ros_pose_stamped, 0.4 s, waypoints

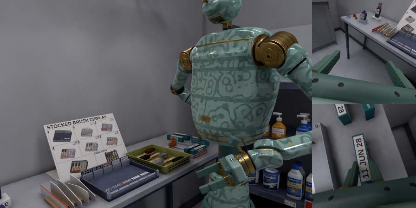R -215 -458 863, 10 -47 -87, -98 -20 0, 25. L 368 238 1004, 76 -50 -41, -58 -81 -8, 110. Base. Camera 817 759 1338, -49 -86 -14, -87 50 -3
right_pose: {position: {x: -0.2153, y: -0.4576, z: 0.8629}, orientation: {x: 0.750, y: -0.612, z: 0.195, w: 0.157}}
right_gripper: {position: 0.0254}
left_pose: {position: {x: 0.3680, y: 0.2382, z: 1.0036}, orientation: {x: 0.792, y: -0.274, z: 0.529, w: 0.135}}
left_gripper: {position: 0.1100}
base: {forward: 0.0000, left: 0.0000, turn_left: 0.000}

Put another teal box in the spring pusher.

right_pose: {position: {x: -0.1894, y: -0.4494, z: 0.9162}, orientation: {x: 0.667, y: -0.702, z: 0.172, w: 0.181}}
right_gripper: {position: 0.0000}
left_pose: {position: {x: 0.3682, y: 0.2383, z: 1.0035}, orientation: {x: 0.792, y: -0.274, z: 0.528, w: 0.135}}
base: {forward: 0.0001, left: 0.0002, turn_left: 0.000}
